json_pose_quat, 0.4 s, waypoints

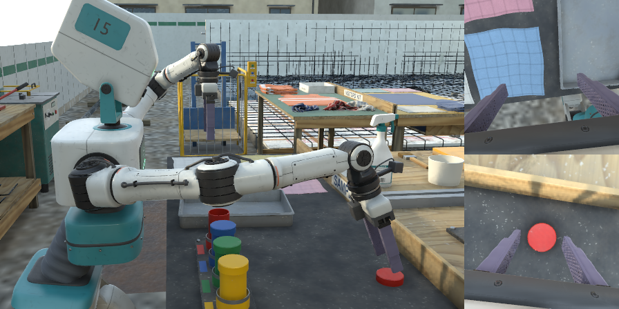R 706 -338 56, 36 0 -93, 1 -100 0, 77. L 348 293 228, 0 0 -100, 0 -100 0, 128. Base. Camera 232 -1326 558, 12 96 -24, 99 -12 0
{"right": {"position": [0.706, -0.338, 0.056], "rotation": [0.000, 0.983, 0.004, 0.184], "gripper": 0.077}, "left": {"position": [0.348, 0.293, 0.228], "rotation": [0.000, 1.000, 0.001, 0.000], "gripper": 0.128}, "base": [0.000, 0.000, 0.000]}

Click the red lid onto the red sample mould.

{"right": {"position": [0.715, -0.340, 0.027], "rotation": [0.001, 0.983, -0.001, 0.184]}}
